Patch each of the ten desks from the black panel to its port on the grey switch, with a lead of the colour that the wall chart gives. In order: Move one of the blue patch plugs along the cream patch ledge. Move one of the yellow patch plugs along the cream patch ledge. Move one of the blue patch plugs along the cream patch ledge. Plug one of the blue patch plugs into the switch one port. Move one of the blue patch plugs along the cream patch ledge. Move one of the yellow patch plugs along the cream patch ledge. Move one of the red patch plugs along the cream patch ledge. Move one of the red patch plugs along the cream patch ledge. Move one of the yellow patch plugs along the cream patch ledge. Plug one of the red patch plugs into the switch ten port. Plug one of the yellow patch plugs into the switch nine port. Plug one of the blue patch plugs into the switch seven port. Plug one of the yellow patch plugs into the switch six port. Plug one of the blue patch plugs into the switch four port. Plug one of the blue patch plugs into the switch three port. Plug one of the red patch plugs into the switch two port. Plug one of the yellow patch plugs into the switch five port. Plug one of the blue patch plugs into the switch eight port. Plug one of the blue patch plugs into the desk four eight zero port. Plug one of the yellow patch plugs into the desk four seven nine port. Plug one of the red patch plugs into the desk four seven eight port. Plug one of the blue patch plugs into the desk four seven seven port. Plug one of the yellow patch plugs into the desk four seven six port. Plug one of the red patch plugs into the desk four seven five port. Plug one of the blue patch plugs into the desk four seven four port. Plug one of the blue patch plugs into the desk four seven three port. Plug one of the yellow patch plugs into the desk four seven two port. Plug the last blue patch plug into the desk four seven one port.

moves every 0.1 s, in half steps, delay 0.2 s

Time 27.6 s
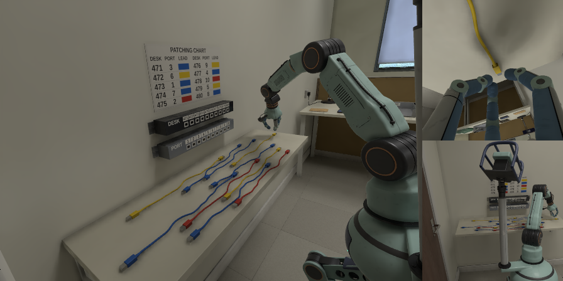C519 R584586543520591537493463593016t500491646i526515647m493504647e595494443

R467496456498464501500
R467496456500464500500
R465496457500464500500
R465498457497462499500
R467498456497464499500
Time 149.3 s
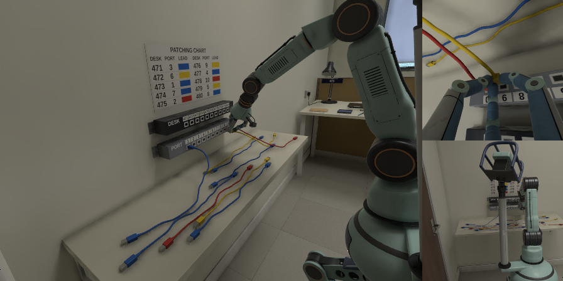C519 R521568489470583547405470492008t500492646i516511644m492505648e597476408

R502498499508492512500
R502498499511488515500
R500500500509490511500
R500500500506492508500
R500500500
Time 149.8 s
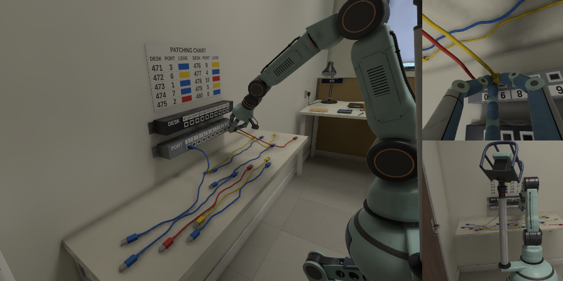C519 R521568489461577550408464484008t500492646i516511644m492505648e599475406

hold
hold
R498500501497502497500
R499500503494506492500
R497500503493508490500
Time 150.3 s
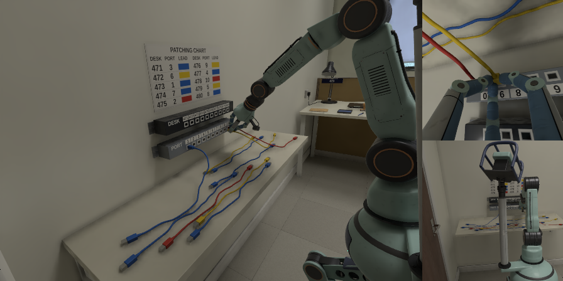C519 R521568489458576550410462481008t500492646i516511644m492505648e600474406

R496500502494508492500
R498500501496504495500
hold
hold
hold
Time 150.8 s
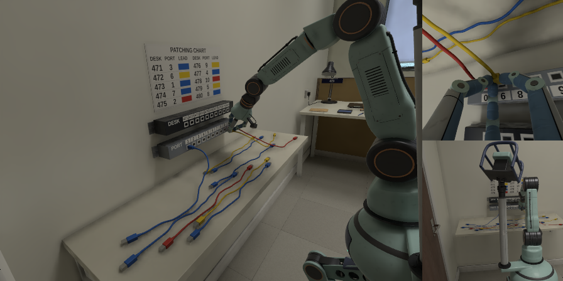C519 R521568490465581548406467488008t500492646i516511644m492505648e598475407

R498500501502502499500
R495498502504504500500
R493498503
R493500503
R494500505
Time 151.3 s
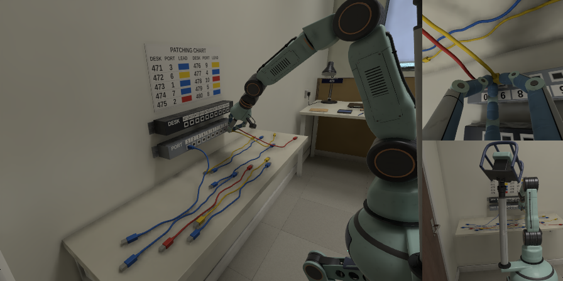C519 R520568490466580550406467489008t500492646i516511644m492505648e598475407

R494500505
R493500503
R493500503
R491500504
R491500504
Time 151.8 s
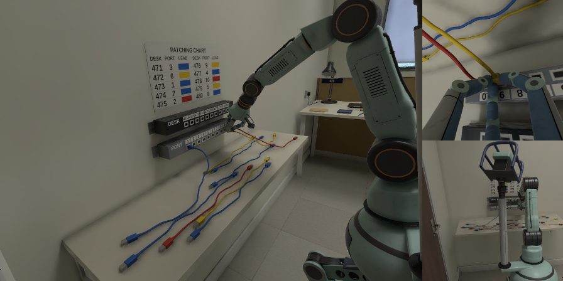C519 R519568491466580550406467489008t500492646i516510644m492504648e596476408

R491500504
hold
R497500499
R503500497
hold
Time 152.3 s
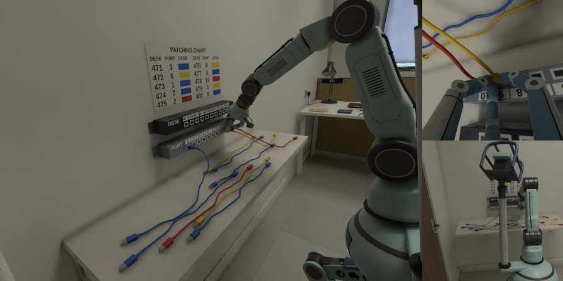C519 R518568491466580550406467489008t500492646i516510644m492504648e596476409

R501500497
hold
hold
Rt500500501i505503500m502499497
Ri508504499
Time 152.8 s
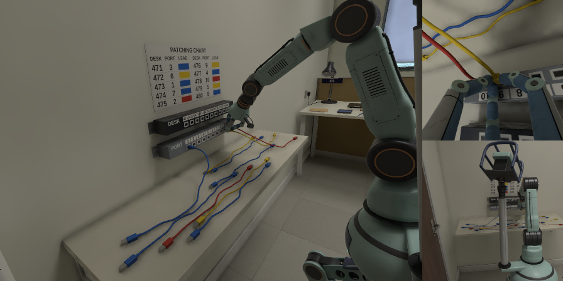C519 R518568491466580550406467489008t500492646i516511644m492505648e596476409

Rt500500501i509505499m502499496
Ri506503500m503498497
Rt500501499i499499501m504499498
Ri495497501m505499500
Rm505500501
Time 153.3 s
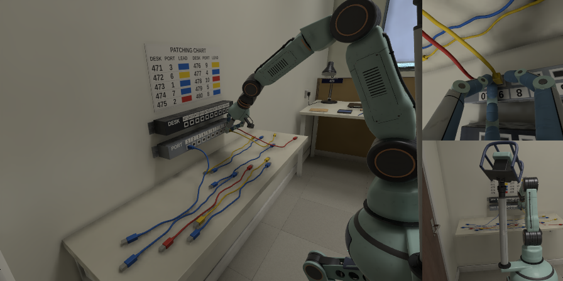C519 R518568491466580550406467489014t500491648i524515644m493503645e596476408

Rm505500501
Rm504502501
Rm502502501
Rm500502499
Rm498503498
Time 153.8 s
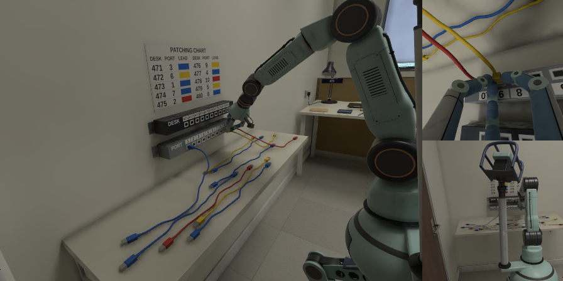C519 R518568491466580550406467489010t500491647i520513645m494503648e596476408

R500502500m495505499
R505498498498500501500m497505499
R512496492495502504500
R519500489488506508500m501500500
R522506490481510511500m502497501
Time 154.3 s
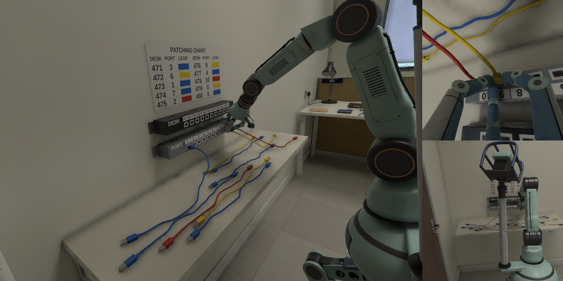C519 R519568490466580549406466489013t500492647i520513645m491507646e597476408

R516512493475508513500i500499501m502496501
R508516499474506512500m502497500
R503516501476504511500i500499502
R500514500481504511500
R496514495491508509500
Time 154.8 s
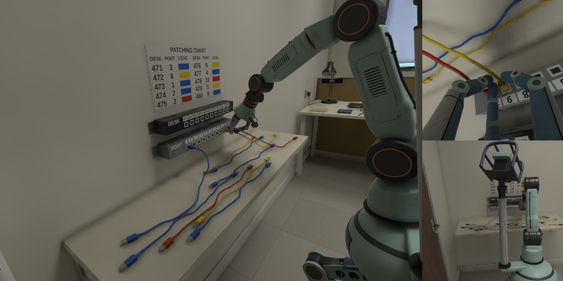C519 R523571488459585534411455505011t500492647i520512646m492505647e598476409

R494514492499510507500
R494512492502508505500
R496508495502504504500
R499504498501502502500
R500502500
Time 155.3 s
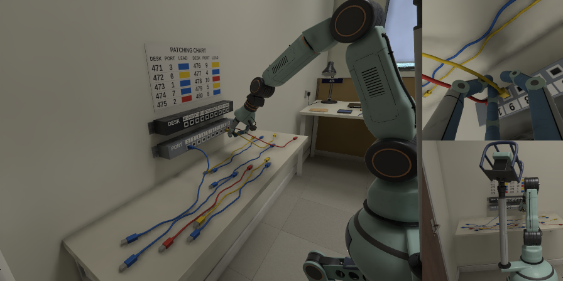C519 R522574487456583534414450512010t500492647i520512647m492505647e598476410

hold
hold
hold
hold
hold
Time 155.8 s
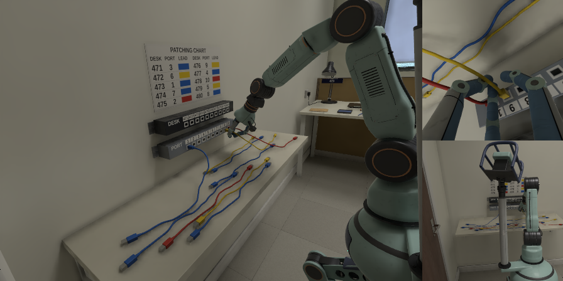C519 R522574487456583534414450512010t500492647i520512647m492505647e598476410

Ri491494500
Ri487492496
Ri486491494
Ri485491492
hold
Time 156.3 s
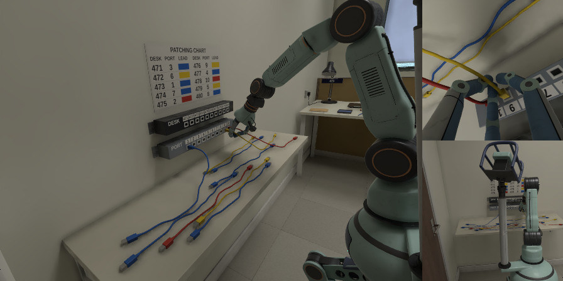C519 R522574487456583534414450512003t500492647i510506645m492505647e598476410

Ri492496496
hold
hold
hold
hold
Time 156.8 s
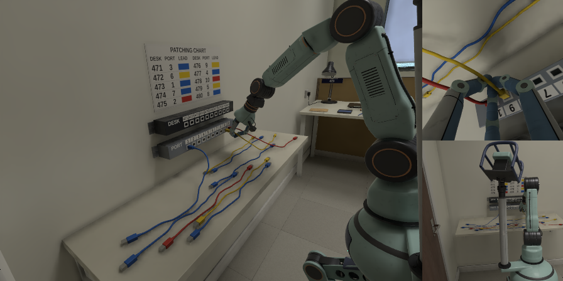C519 R522574487456583534414450512000t500491647i505502643m492504647e598476410

hold
hold
hold
hold
hold
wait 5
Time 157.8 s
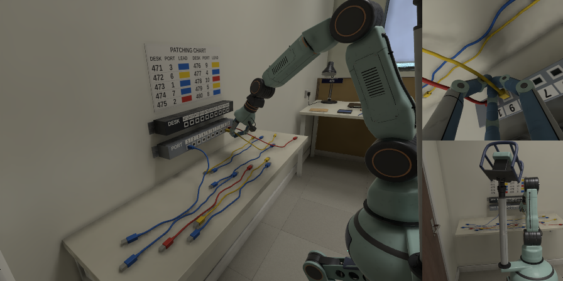C519 R522574487456583534414450512000t500491647i504502643m492504647e598476410

hold
hold
hold
hold
hold
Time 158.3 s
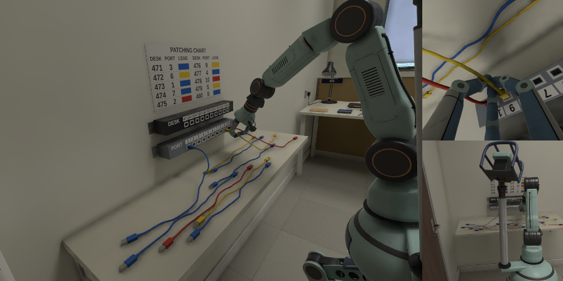C519 R522574487456583534414450512000t500491647i504502643m492504647e598476410

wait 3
R497494497
R494488496499500498500
R495488498
R495492502m503501499
R495494502m505503499
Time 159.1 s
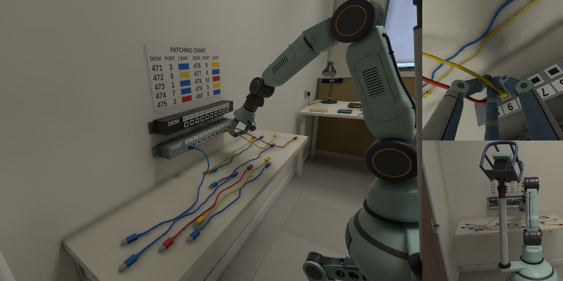C519 R521573486457584534414451512000t500491647i504502642m491503647e598476409

R493494503m506505499
Rm507507500
Rm507510500
Rm507512500
Rm506514500
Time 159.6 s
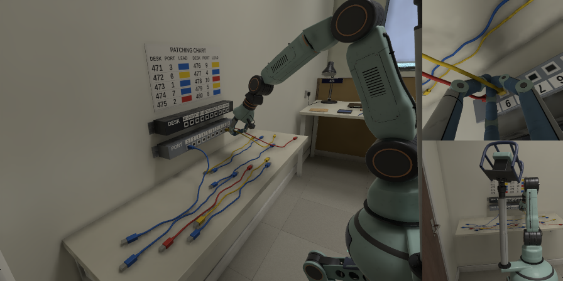C519 R521572487457584534414451513000t500490648i505501642m493501646e598476409

Rm505514499
Rm504515499
hold
Rm503515500
Rm503516501
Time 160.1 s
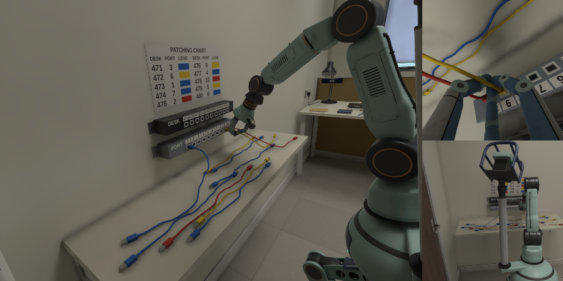C519 R521572487457584534414451513000t500490648i505501643m493502646e598476409

Rm502516503
Rm503516503
Rm504515503
hold
Rm503516503
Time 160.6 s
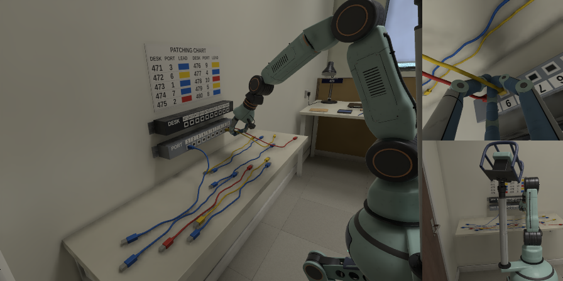C519 R521572487457584534414451513000t500490647i505501643m493503646e598476409

Rm502517502
Rm500517502
Rm499518501
hold
Rm498519501
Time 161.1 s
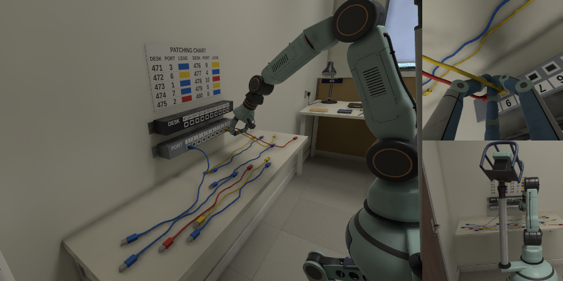C519 R521572487457584534414451513000t500490648i506501643m494503647e598476409

R492500501m498519501
Rm498519502
R489500505m498519504
R485498507m501516503
R486498508m504515503
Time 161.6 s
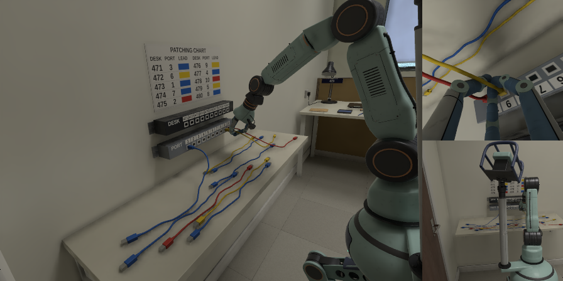C519 R521572486457584534414451513000t500490647i505502643m492504645e598476409

R486500508m506514502
hold
R488500508m503516503
Rm501517504
R491502509m499518504
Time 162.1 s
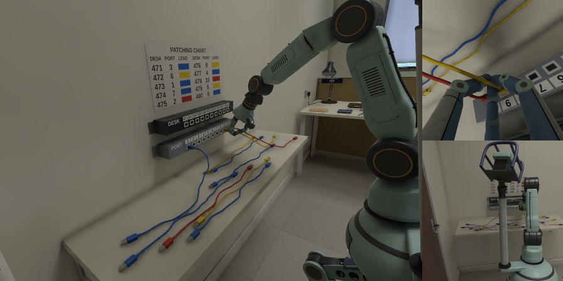C519 R520572487457584534414451513000t500490648i507500643m495502646e597476410

Rm496520504
R489502509m494521504
Rm494521503
R486500508
Rm494522504
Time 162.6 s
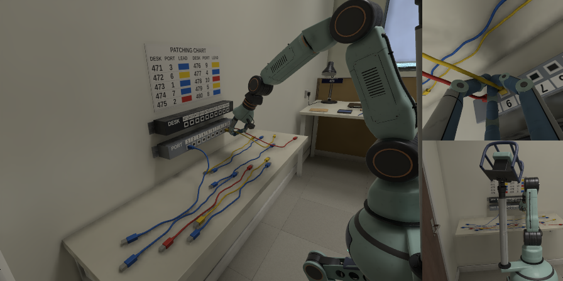C519 R521572488457584534414451513000t500489648i507500643m495502646e597476410

R486498508m492522505
Rm491523506
Rm492523506
Rm493522506
Rm494521506
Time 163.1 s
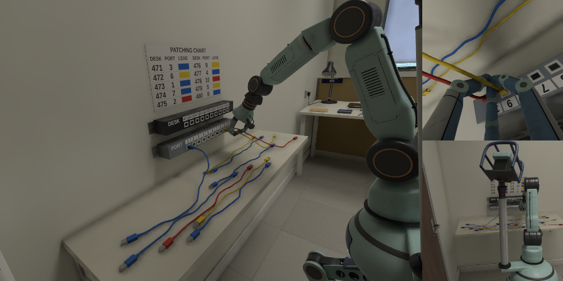C519 R521572488457584534414451513000t500489648i506500643m493502645e597477410

Rm495521505
Rm496520505
Rm505514500
Rt500502499m510509498
hold
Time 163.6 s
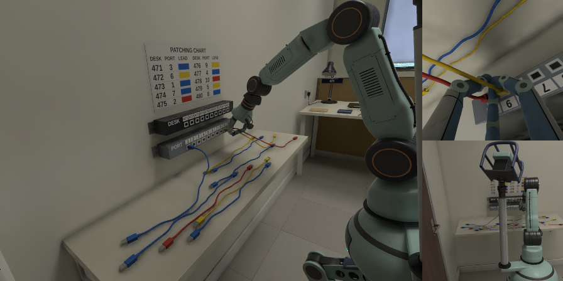C519 R519572489457584534414451513006t500490648i504501642m484511651e596477411

R495498498
Rm509509498
R495498498
R493498499
hold
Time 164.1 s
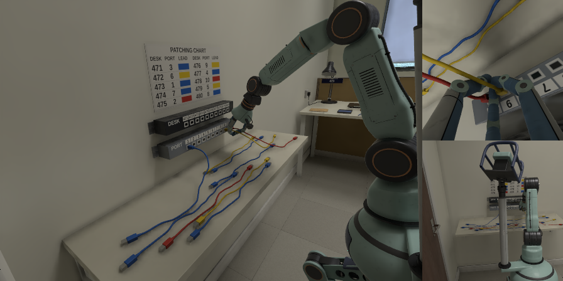C519 R519572489457584534414451513006t500490647i504501642m485511651e596477411

R493498499
hold
R491498500
hold
R493498499
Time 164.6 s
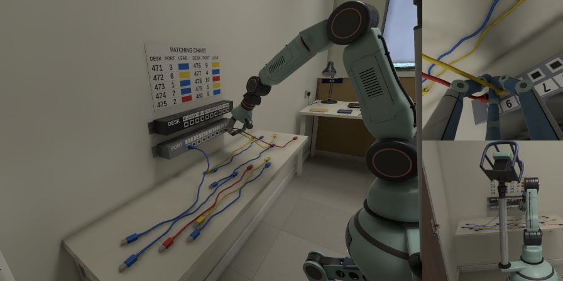C519 R519572489457584534414451513006t500490647i504501642m485511651e596477411

hold
hold
R501504497
R506510495
R509512491
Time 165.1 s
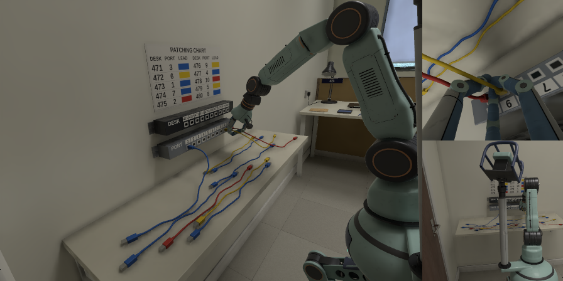C519 R519572489457584534414451513005t500490647i504501642m486510651e596477411

R509508491
R506504489
R503502488m509504497
Rm509505497
Rm510506497
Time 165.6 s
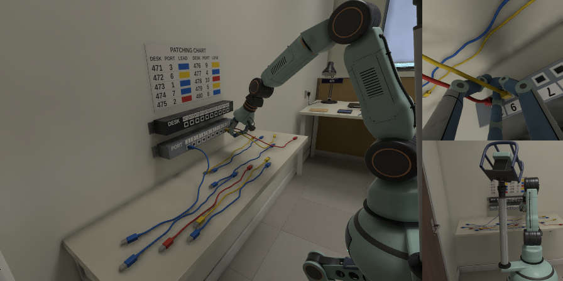C519 R521574488457584534414450513009t500490647i503502642m485520652e597476411

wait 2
Rm502492497
Rm512483494
R498498496
Rm511490495
Rm507494496
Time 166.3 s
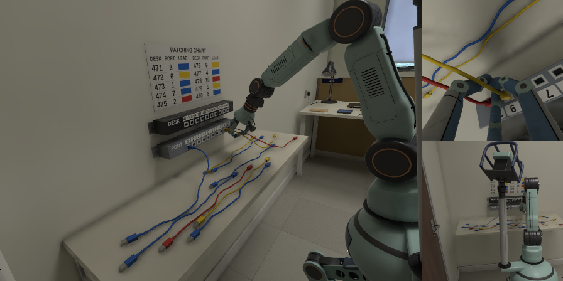C519 R522574487457584534414451513007t500490647i502502642m484515650e597476410

hold
hold
hold
hold
hold
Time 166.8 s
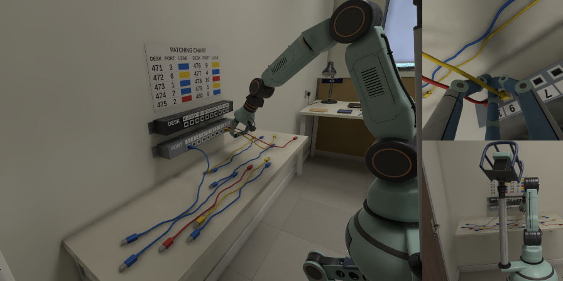C519 R522574487457584534414451512000t500490648i503501642m492505647e597476410

R497494499
R496488495500502500500
R495488498
R496492500m504497498
R496494500
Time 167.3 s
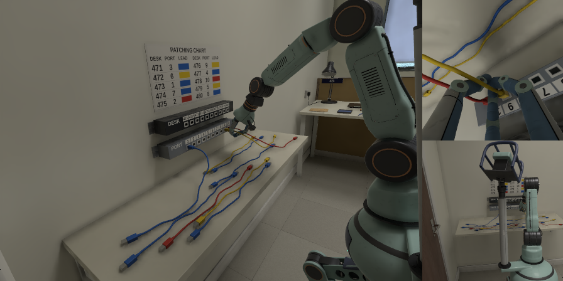C519 R521573487457584534414451513000t500490648i503501642m492505647e598476409

R496494500
R496496502
hold
hold
hold
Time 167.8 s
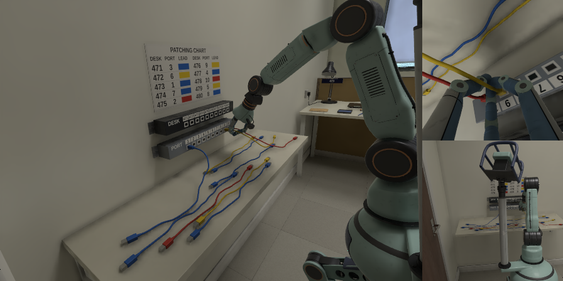C519 R520572487457584534414451513000t500489648i503501642m491501647e598476409

hold
R499500503
R497500503
R495500504
R494498505
hold
R495500504
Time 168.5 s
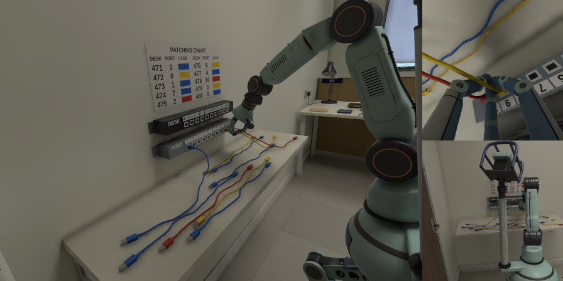C519 R520572487457584534414451513000t500489648i504500642m492500646e597476410

hold
R495502504
hold
R495502504
hold
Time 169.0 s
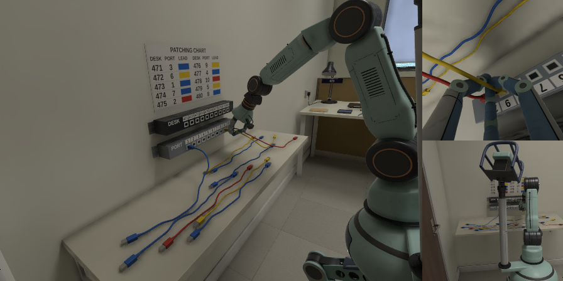C519 R520572488457584534414451513000t500489648i504500642m492499646e597476410

R494500507
hold
R494500505
hold
hold
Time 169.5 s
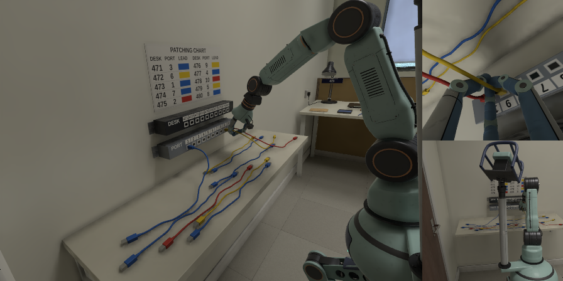C519 R520572488457584534414451513000t500489648i504500642m492499645e597477411

hold
R494500505
R492500506
hold
hold
R494500505
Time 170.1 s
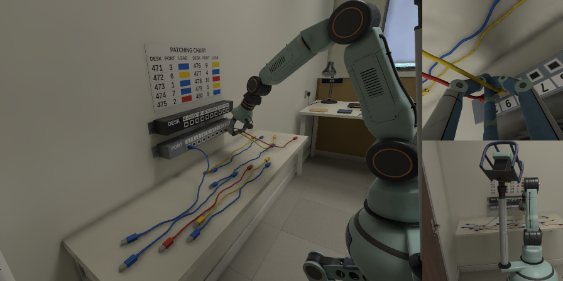C519 R519572489457584534414451513000t500488648i504500642m492498645e596477411

hold
hold
R493500503
hold
Ri508507505m500502502
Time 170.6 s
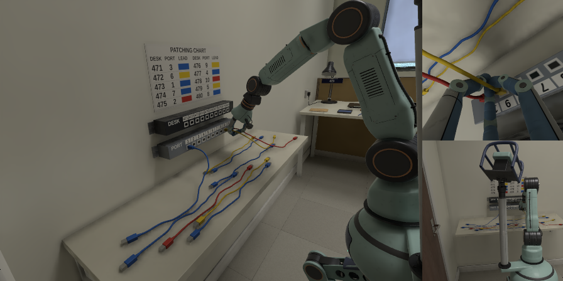C519 R519572489457584534414451513000t500488648i504500642m492498645e596477411

Ri509508502m498504502
Ri509507502m497505504
Ri510506501m495508504
Ri512507502m494510504
Ri512507502m492512504
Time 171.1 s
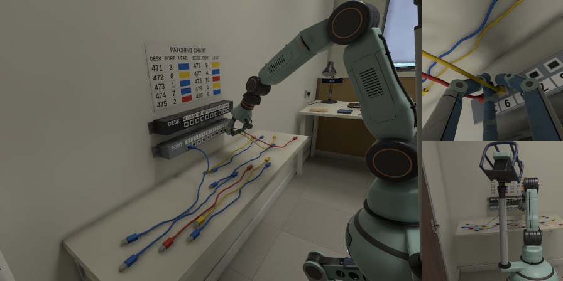C519 R519572489457584534414451513008t500488648i513507644m492496646e596477411

Rm491513504
Rm491515505
Rm491516505
Rm492517507
Rm494516506
